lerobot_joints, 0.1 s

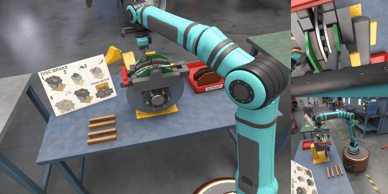R joints -26 11 76 0 92 116, 700 309 376, 0 0 -100, 100 0 0, 8. Base. Camera -136 392 861, 74 -6 -67, -16 -98 -10
{"j1.pos": -25.9, "j2.pos": 11.1, "j3.pos": 76.4, "j4.pos": -0.2, "j5.pos": 92.1, "j6.pos": 116.2, "grip.pos": 7, "forward.pos": 0.0, "left.pos": 0.0, "turn_left.pos": 0.0}

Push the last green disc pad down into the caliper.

{"j1.pos": -25.9, "j2.pos": 10.9, "j3.pos": 77.1, "j4.pos": -0.2, "j5.pos": 91.8, "j6.pos": 116.2, "grip.pos": 0, "forward.pos": -0.1, "left.pos": -0.2, "turn_left.pos": 0.0}
